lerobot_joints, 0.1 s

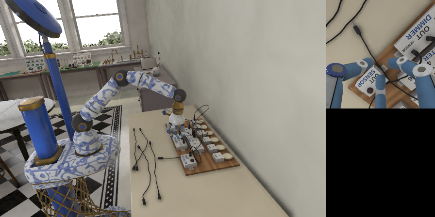R joints -11 44 -34 77 28 75 -41, 568 -63 146, -13 12 -98, 96 25 -10, 27, tips 0 -22 147, 19 11 147, -19 11 147. Torso joints 567. Base. Camera 387 -1110 750, 11 92 -38, 98 -15 -9
{"j1.pos": -10.6, "j2.pos": 44.3, "j3.pos": -33.6, "j4.pos": 77.5, "j5.pos": 28.1, "j6.pos": 75.5, "j7.pos": -41.0, "grip.pos": 19, "thumb_x.pos": 0.0, "thumb_y.pos": -21.9, "thumb_z.pos": 146.7, "index_x.pos": 18.6, "index_y.pos": 11.0, "index_z.pos": 146.9, "middle_x.pos": -18.6, "middle_y.pos": 10.7, "middle_z.pos": 146.7, "t1.pos": 566.9, "forward.pos": 0.0, "left.pos": 0.0, "turn_left.pos": 0.0}

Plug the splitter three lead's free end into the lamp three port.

{"j1.pos": -10.8, "j2.pos": 53.8, "j3.pos": -37.5, "j4.pos": 68.9, "j5.pos": 26.3, "j6.pos": 88.6, "j7.pos": -29.2, "grip.pos": 19, "thumb_x.pos": 0.0, "thumb_y.pos": -22.4, "thumb_z.pos": 147.2, "index_x.pos": 18.7, "index_y.pos": 11.0, "index_z.pos": 146.9, "middle_x.pos": -17.8, "middle_y.pos": 10.8, "middle_z.pos": 146.8, "t1.pos": 567.2, "forward.pos": 0.1, "left.pos": 0.0, "turn_left.pos": 0.0}
